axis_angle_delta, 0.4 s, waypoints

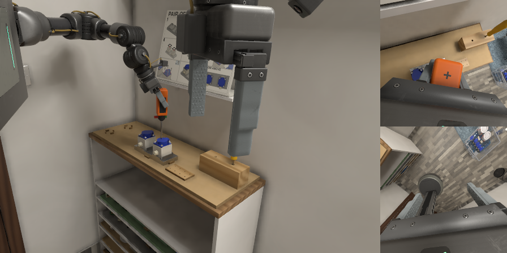R 441 -396 467, 0 0 -100, 0 -100 0, 110. L 567 367 270, 52 -3 -86, -5 -100 0, 42. Base. Camera 316 -661 570, 32 88 -35, 95 -32 5

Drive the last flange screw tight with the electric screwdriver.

right position: 0.1 0.1 0.0
left position: -0.1 0.1 0.7; rotation: 0.23 0.95 -0.21 0.3; gripper: 3.2
